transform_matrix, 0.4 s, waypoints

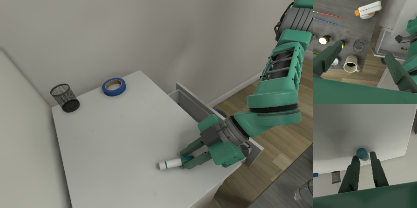R 616 -233 328, 63 -40 -67, 53 85 0, 25. L 503 24 498, 5 -7 -100, -19 -98 6, 104. Camera 768 -117 747, -42 -56 -71, -73 67 -10
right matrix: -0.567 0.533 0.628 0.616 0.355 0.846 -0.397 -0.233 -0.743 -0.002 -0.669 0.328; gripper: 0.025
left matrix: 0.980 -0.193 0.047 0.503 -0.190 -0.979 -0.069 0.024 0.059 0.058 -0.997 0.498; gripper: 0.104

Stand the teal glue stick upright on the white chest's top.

right gripper: 0.013
left matrix: 0.980 -0.192 0.047 0.503 -0.189 -0.980 -0.069 0.024 0.059 0.058 -0.997 0.498
